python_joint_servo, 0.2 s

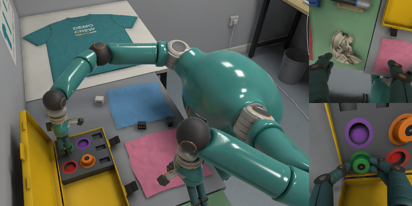R joints 123 51 -80 70 -85 88 145, 652 -144 831, 8 0 -100, 15 99 1, 40, tips 0 -29 145, 12 27 146, -12 29 147. L joints 149 98 -83 112 -60 109 -39, 415 312 1012, 0 0 -100, 0 -100 0, 126, tips 0 75 145, 12 -74 147, -12 -74 147. Torso joints 310. Base. Camera 657 591 1689, -34 -63 -70, -88 48 0
right.servo_j([2.149, 0.896, -1.390, 1.221, -1.491, 1.534, 2.525])
right.gripper.move(0.040)
right.move_thumb(0.000, -0.029, 0.145)
right.move_index(0.012, 0.027, 0.146)
right.move_middle(-0.012, 0.029, 0.147)
left.servo_j([2.605, 1.704, -1.454, 1.957, -1.050, 1.896, -0.688])
left.gripper.move(0.126)
left.move_thumb(0.000, 0.075, 0.145)
left.move_index(0.012, -0.074, 0.147)
left.move_middle(-0.012, -0.074, 0.147)
torso.move(0.310)
base.move(0.000, 0.000, 0.000)

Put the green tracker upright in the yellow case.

right.servo_j([2.147, 0.894, -1.392, 1.221, -1.493, 1.534, 2.525])
right.gripper.move(0.053)
right.move_thumb(0.000, -0.036, 0.145)
right.move_index(0.012, 0.036, 0.147)
right.move_middle(-0.012, 0.033, 0.147)
left.servo_j([2.604, 1.704, -1.454, 1.956, -1.050, 1.896, -0.689])
